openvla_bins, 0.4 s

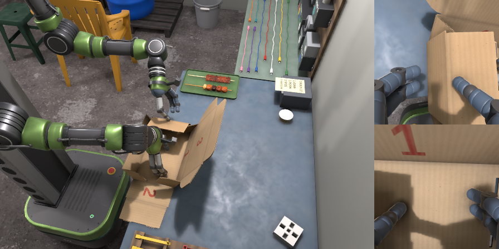R -83 126 1026, 26 64 73, -13 77 -63, 85, tips 0 -51 145, 12 49 147, -12 53 146. L -60 -44 1076, 34 84 43, -36 54 -76, 44, tips 0 31 145, 12 -30 147, -12 -30 146. Base. Camera 1684, -4 -61 -79

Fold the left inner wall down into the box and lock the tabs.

127 107 104 128 128 128 255 128 87 114 128 167 115 128 170 113 130 129 129 128 128 128 84 128 127 129 128 128 128 128 128 128 128 128 128
